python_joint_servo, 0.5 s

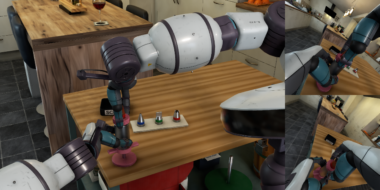R joints 154 16 -98 104 -98 96 -71, 696 104 160, -2 -1 -100, 92 -39 -1, 43, tips 22 26 153, 30 89 154, 6 88 154. L joints 113 70 -79 133 38 -35 124, 696 108 85, 23 -86 -47, -97 -26 0, 39, tips 22 -26 153, 30 -85 155, 5 -86 154. Torso joints 274. Camera -120 368 647, 83 -34 -44, -39 -92 -3
right.servo_j([2.694, 0.271, -1.710, 1.823, -1.712, 1.679, -1.246])
right.gripper.move(0.043)
right.move_thumb(0.022, 0.026, 0.153)
right.move_index(0.030, 0.089, 0.154)
right.move_middle(0.006, 0.088, 0.154)
left.servo_j([1.967, 1.225, -1.383, 2.313, 0.669, -0.616, 2.172])
left.gripper.move(0.039)
left.move_thumb(0.022, -0.026, 0.153)
left.move_index(0.030, -0.085, 0.155)
left.move_middle(0.005, -0.086, 0.154)
torso.move(0.274)

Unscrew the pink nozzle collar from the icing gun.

right.servo_j([2.562, 0.497, -1.584, 1.909, -1.717, 1.188, -2.240])
right.gripper.move(0.028)
right.move_thumb(0.023, 0.047, 0.149)
right.move_index(0.030, 0.074, 0.151)
right.move_middle(0.006, 0.079, 0.152)
left.servo_j([1.965, 1.226, -1.383, 2.313, 0.667, -0.613, 2.172])
left.gripper.move(0.024)
left.move_thumb(0.024, -0.058, 0.145)
left.move_index(0.030, -0.065, 0.149)
left.move_middle(0.006, -0.075, 0.151)
